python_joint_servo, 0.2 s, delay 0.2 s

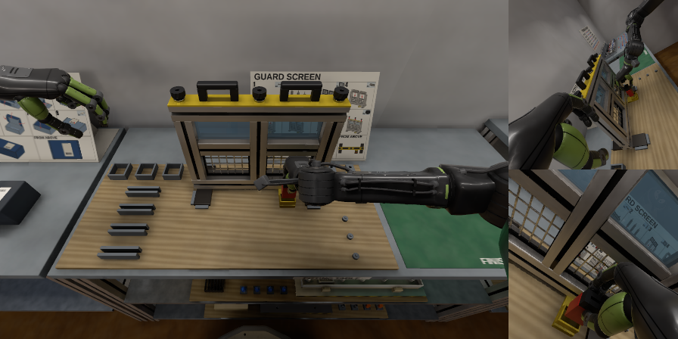R joints 74 37 -99 114 22 -75 91, 503 -99 106, 18 0 -98, 98 0 18, 20, tips 15 30 124, 24 65 125, 6 65 125, -10 42 56, -22 42 51. L joints 115 76 -107 88 146 -68 -65, 465 322 342, 12 -32 -94, -32 88 -34, 43, tips 15 -18 125, 24 -76 125, 6 -75 125, -10 -41 66, -22 -39 60. Torso joints 459. Base. Head 0 49. Camera 101 2 626, 66 0 -75, 0 -100 0
right.servo_j([1.295, 0.647, -1.720, 1.990, 0.389, -1.308, 1.596])
right.gripper.move(0.020)
right.move_thumb(0.015, 0.030, 0.124)
right.move_index(0.024, 0.065, 0.125)
right.move_middle(0.006, 0.065, 0.125)
right.move_ring(-0.010, 0.042, 0.056)
right.move_little(-0.022, 0.042, 0.051)
left.servo_j([2.000, 1.318, -1.866, 1.537, 2.543, -1.185, -1.142])
left.gripper.move(0.043)
left.move_thumb(0.015, -0.018, 0.125)
left.move_index(0.024, -0.076, 0.125)
left.move_middle(0.006, -0.075, 0.125)
left.move_ring(-0.010, -0.041, 0.066)
left.move_little(-0.022, -0.039, 0.060)
torso.move(0.459)
base.move(0.000, 0.000, 0.000)
head.move(0.000, 0.849)

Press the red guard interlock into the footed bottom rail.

right.servo_j([1.276, 0.651, -1.723, 1.989, 0.369, -1.297, 1.607])
right.gripper.move(0.006)
right.move_thumb(0.016, 0.045, 0.119)
right.move_index(0.023, 0.056, 0.122)
right.move_middle(0.006, 0.059, 0.122)
right.move_ring(-0.011, 0.043, 0.056)
right.move_little(-0.021, 0.042, 0.052)
left.move_ring(-0.010, -0.041, 0.065)
left.move_little(-0.021, -0.039, 0.059)
